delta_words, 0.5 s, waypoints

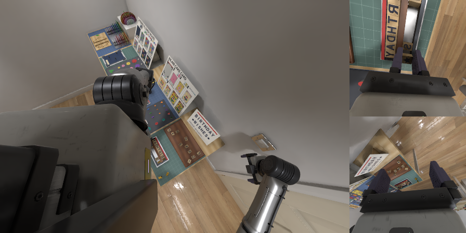R 355 607 -18, 0 100 0, 9 0 -100, 94. L -198 890 141, 22 91 -36, -86 0 -52, 25. Base. Head 85 68. Camera 1776, 0 93 38, 100 0 0

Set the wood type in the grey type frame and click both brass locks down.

R right 0 L right 1 down 18 near 2 tipaway 0 close 6 B500500500
